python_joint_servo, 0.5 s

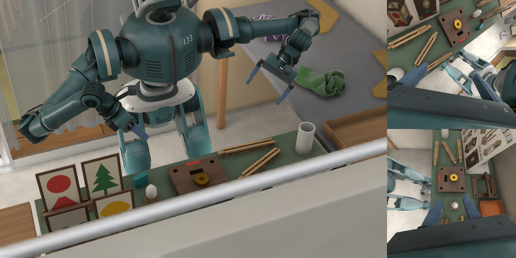R joints 45 56 -17 126 -76 96 -41, 359 -183 284, 9 59 -80, 97 13 21, 50. L joints 75 84 -54 124 -55 90 2, 312 261 288, -6 -49 -87, -67 -62 40, 110. Torso joints 377. Base. Camera 1559 -474 1378, -70 27 -66, 36 93 0
right.servo_j([0.787, 0.976, -0.301, 2.207, -1.324, 1.672, -0.713])
right.gripper.move(0.050)
left.servo_j([1.309, 1.466, -0.941, 2.166, -0.958, 1.579, 0.036])
left.gripper.move(0.110)
torso.move(0.377)
base.move(0.000, 0.000, 0.000)

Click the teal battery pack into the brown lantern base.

right.servo_j([0.878, 0.972, -0.688, 2.371, -1.632, 1.760, -0.589])
right.gripper.move(0.044)
left.servo_j([1.293, 1.577, -0.935, 2.194, -0.907, 1.568, -0.045])
